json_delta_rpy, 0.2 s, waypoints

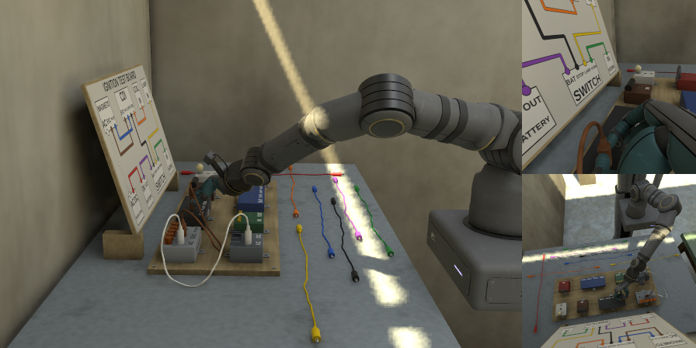R 668 -221 69, 75 -1 -66, 0 -100 1, 3, tips 15 27 91, 15 48 92, 6 38 53. Base. Camera 500 1036 470, 1 -97 -26, -100 -1 1

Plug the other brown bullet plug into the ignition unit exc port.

{"arm": {"position": {"x": 0.2, "y": 0.3, "z": -1.7}, "rotation": {"roll": 0.4, "pitch": 0.2, "yaw": -0.4}, "grip": 0.00, "thumb": {"thumb_x": 2.2, "thumb_y": 15.7, "thumb_z": -8.4}, "index": {"index_x": 3.0, "index_y": -13.7, "index_z": -9.5}, "middle": {"middle_x": 0.0, "middle_y": 0.0, "middle_z": -0.1}}, "base": {"forward": 0.0, "left": 0.1, "turn_left": 0.0}}
